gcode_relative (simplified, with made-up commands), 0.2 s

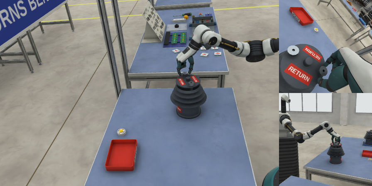R 529 -566 224, 0 0 -100, 96 -26 0, 21, tips 15 22 125, 15 73 126, 6 44 65, -10 42 56, -22 41 51. Base. Camera 1222 419 923, -32 -77 -56, -88 46 -12

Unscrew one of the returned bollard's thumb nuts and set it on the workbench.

G91 G1 X-0.3 Y0.6 Z0.5 A-0.1 B-0.1 C-21.1 S23.8
M100 (middle) 0.0 0.6 2.3
M100 (ring) 0.1 -0.9 3.0
M100 (little) 0.8 -0.8 2.7
